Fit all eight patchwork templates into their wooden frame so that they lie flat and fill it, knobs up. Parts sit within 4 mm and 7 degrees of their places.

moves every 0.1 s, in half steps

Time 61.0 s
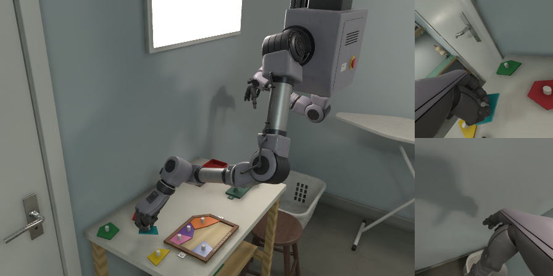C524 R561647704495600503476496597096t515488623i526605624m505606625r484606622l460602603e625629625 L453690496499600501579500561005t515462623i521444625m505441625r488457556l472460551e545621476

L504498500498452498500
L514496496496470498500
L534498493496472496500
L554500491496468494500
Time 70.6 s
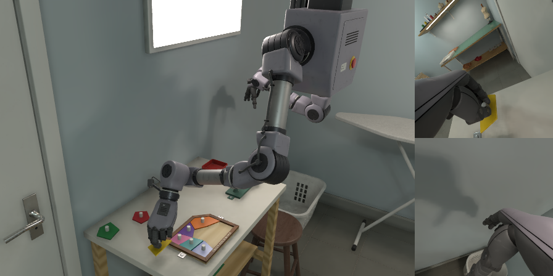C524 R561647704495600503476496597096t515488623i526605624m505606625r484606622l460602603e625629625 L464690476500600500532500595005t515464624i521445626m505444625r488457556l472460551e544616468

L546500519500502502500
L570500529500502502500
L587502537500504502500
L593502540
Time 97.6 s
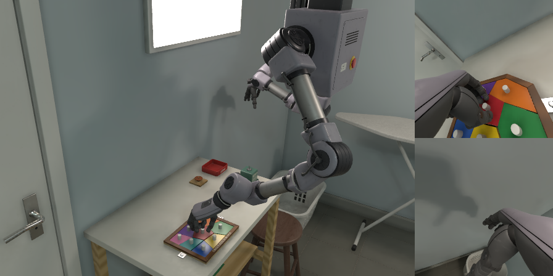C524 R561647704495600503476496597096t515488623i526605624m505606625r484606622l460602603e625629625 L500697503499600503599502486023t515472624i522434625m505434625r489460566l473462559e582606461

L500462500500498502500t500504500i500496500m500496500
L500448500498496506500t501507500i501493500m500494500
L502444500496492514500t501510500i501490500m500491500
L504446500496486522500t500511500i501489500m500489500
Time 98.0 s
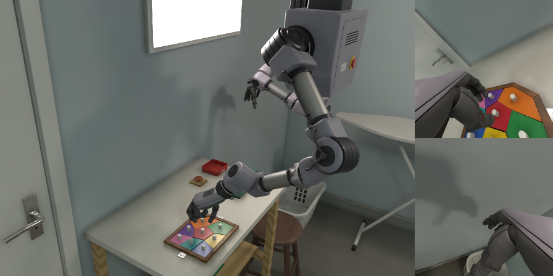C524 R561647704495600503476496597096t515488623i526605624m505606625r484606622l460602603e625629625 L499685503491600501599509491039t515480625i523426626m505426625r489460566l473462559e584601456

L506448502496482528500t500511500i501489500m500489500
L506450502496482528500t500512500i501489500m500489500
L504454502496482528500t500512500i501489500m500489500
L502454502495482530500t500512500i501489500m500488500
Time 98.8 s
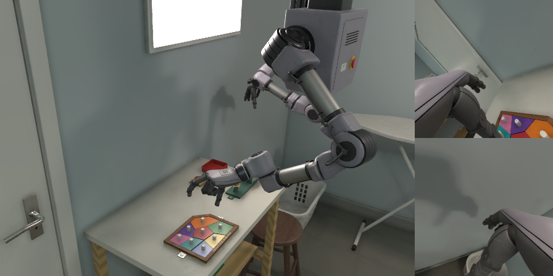C524 R561647704495600503476496597096t515488623i526605624m505606625r484606622l460602603e625629625 L500664503451586489585550515095t515509624i525399626m505398626r489460566l473462559e597598463

L502472502502488522500i501494499
L502484500502492514500
L500494500
L500498500500500502500
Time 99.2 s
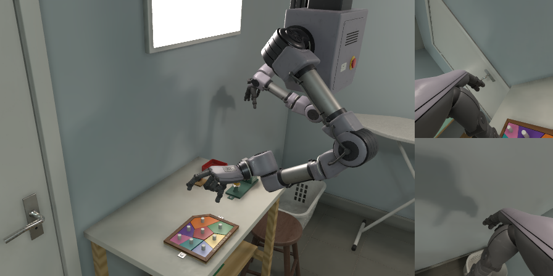C524 R561647704495600503476496597096t515488623i526605624m505606625r484606622l460602603e625629625 L500661503444582487580557519096t515512623i526394624m505394625r489460566l473462559e600599465

hold
hold
hold
hold
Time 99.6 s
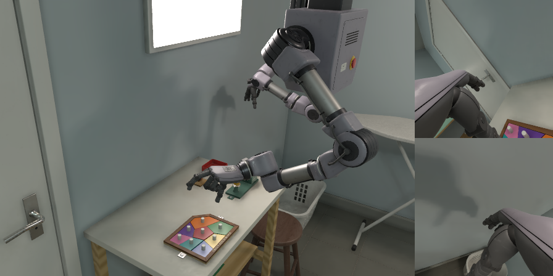C524 R561647704495600503476496597096t515488623i526605624m505606625r484606622l460602603e625629625 L500661503444582487579558519096t515512623i526394624m505394625r489460566l473462559e600599465

hold
hold
hold
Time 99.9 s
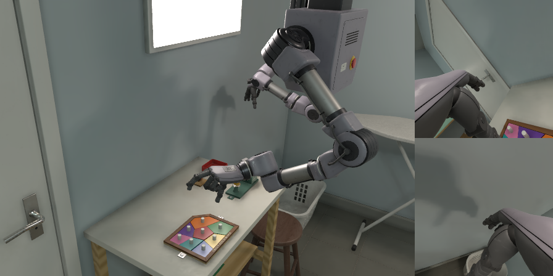C524 R561647704495600503476496597096t515488623i526605624m505606625r484606622l460602603e625629625 L500661503444582487579558519096t515512623i526394624m505394625r489460566l473462559e600599465

hold
hold
hold
hold
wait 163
done
